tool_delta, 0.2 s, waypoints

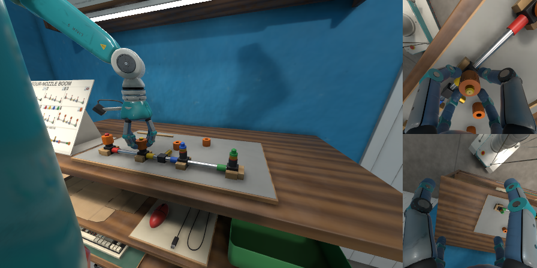R 264 -126 124, 0 100 0, -68 0 73, 126, tips 0 -73 123, 72 0 123, 0 72 123, -72 0 123. L -186 159 387, -1 100 1, -94 -1 33, 38, tips 0 26 123, 26 0 123, 0 -26 123, -26 0 123. Base. Head 47 19. Camera 234, 0 33 95, 100 0 0

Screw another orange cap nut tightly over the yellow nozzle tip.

R500500500 L500499500501500485500t500500500i500500500m500501500r500500500 B500500500
